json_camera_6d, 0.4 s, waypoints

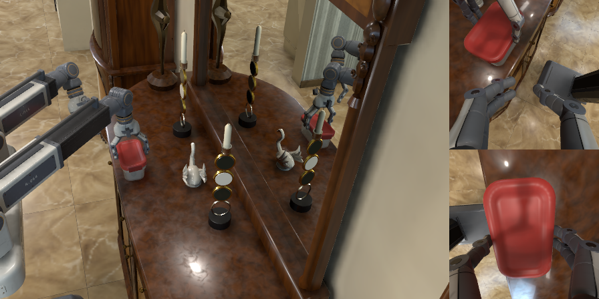R -353 11 1896, 4 80 60, 95 -22 22, 93, tips 0 -58 145, 12 52 147, -12 52 147. L -512 -64 1917, 31 93 19, -74 36 -57, 28, tips 0 23 146, 12 -22 147, -12 -21 146. Camera 1309, 7 -77 -63
{"right": {"position": [-0.353, 0.011, 1.896], "rotation": [-0.310, -0.564, 0.765, 0.950, -0.220, 0.223], "gripper": 0.093, "thumb": [0.000, -0.058, 0.145], "index": [0.012, 0.052, 0.147], "middle": [-0.012, 0.052, 0.147]}, "left": {"position": [-0.512, -0.064, 1.917], "rotation": [0.600, -0.033, -0.800, -0.738, 0.364, -0.568], "gripper": 0.028, "thumb": [0.000, 0.023, 0.146], "index": [0.012, -0.022, 0.147], "middle": [-0.012, -0.021, 0.146]}}

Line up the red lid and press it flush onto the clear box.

{"right": {"position": [-0.346, 0.018, 1.901], "rotation": [-0.309, -0.605, 0.734, 0.950, -0.168, 0.262], "gripper": 0.078, "thumb": [0.000, -0.046, 0.146], "index": [0.012, 0.043, 0.147], "middle": [-0.012, 0.044, 0.147]}, "left": {"position": [-0.512, -0.064, 1.917], "rotation": [0.600, -0.033, -0.799, -0.738, 0.364, -0.568], "gripper": 0.028, "thumb": [0.000, 0.023, 0.146], "index": [0.012, -0.022, 0.147], "middle": [-0.012, -0.022, 0.146]}}
